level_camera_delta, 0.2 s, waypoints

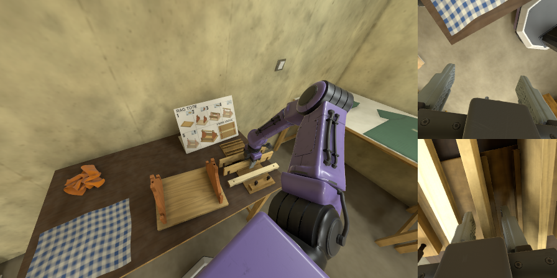R 237 676 495, 0 100 0, -37 0 93, 40. L -488 426 -107, 0 100 0, 98 0 -21, 94. Base. Head -38 44. Camera 725, 0 69 72, 100 0 0

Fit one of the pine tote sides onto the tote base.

R500500500500499500461 L500499499501500499500 B500500500
